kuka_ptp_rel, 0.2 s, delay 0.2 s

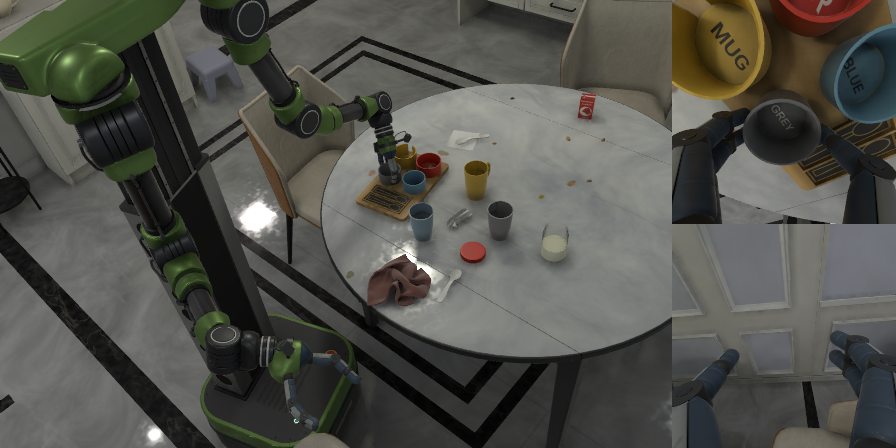R joints 36 -12 110 72 -63 26, 554 -394 1114, 92 -28 -26, -29 -96 0, 100, tips 0 -59 145, 12 58 146, -12 58 146. L joints 72 11 59 33 -93 54, 258 563 796, 0 0 -100, 65 -76 0, 68, tips 0 42 145, 12 -44 147, -12 -43 147. Torso joints 790. Base. Camera 959 -865 2188, -39 59 -71, 90 42 -15

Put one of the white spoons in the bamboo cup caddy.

R: GRIP(99.9)
L: GRIP(68.5)
L: SET_thumb({thumb_x 0.0, thumb_y 7.1, thumb_z 0.0})
L: SET_index({index_x 0.0, index_y -8.2, index_z 0.0})
L: SET_middle({middle_x 0.0, middle_y -8.2, middle_z 0.0})
